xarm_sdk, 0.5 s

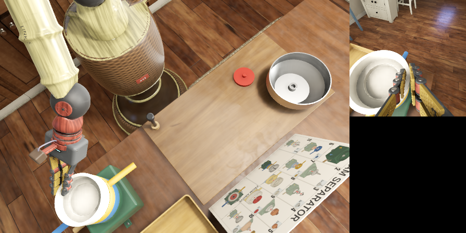R 514 -387 264, 31 -64 -71, -88 -47 3, 8. Camera 764 -96 939, -34 10 -94, 54 83 -11
arm.set_servo_cartesian([513.8, -387.3, 264.3, 177.4, -45.1, -60.0])
arm.set_gripper_position(55)

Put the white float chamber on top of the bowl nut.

arm.set_servo_cartesian([513.6, -385.6, 258.4, 177.7, -45.1, -60.2])
arm.set_gripper_position(3)
